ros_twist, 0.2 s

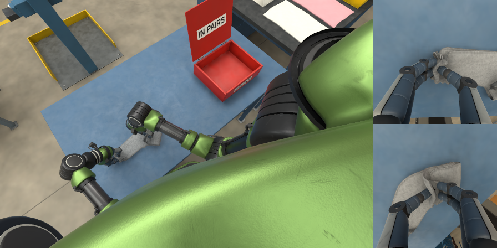R 394 33 35, -18 -14 -97, -61 -76 22, 10, tips 0 -15 144, 12 12 146, -12 12 146. L 362 218 17, 4 -10 -99, 32 -94 11, 0, tips 0 10 145, 12 -3 147, -12 -4 146. Base. Camera 80 -26 852, 31 -16 -94, -47 -88 0

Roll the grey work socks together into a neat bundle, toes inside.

right_twist: {linear: {x: 0.018, y: 0.020, z: -0.001}, angular: {x: 0.24, y: 0.07, z: -0.04}}
right_gripper: {position: 0.058}
right_thumb: {thumb_x: 0.000, thumb_y: -0.024, thumb_z: 0.000}
right_index: {index_x: 0.000, index_y: 0.022, index_z: -0.004}
right_middle: {middle_x: 0.000, middle_y: 0.029, middle_z: -0.004}
left_twist: {linear: {x: 0.000, y: 0.000, z: 0.000}, angular: {x: 0.00, y: 0.00, z: 0.00}}
left_gripper: {position: 0.000}
left_thumb: {thumb_x: 0.000, thumb_y: 0.000, thumb_z: 0.000}
left_index: {index_x: 0.000, index_y: 0.000, index_z: 0.000}
left_middle: {middle_x: 0.000, middle_y: 0.000, middle_z: 0.000}
cmd_vel: {linear: {x: 0.000, y: 0.000}, angular: {z: 0.00}}
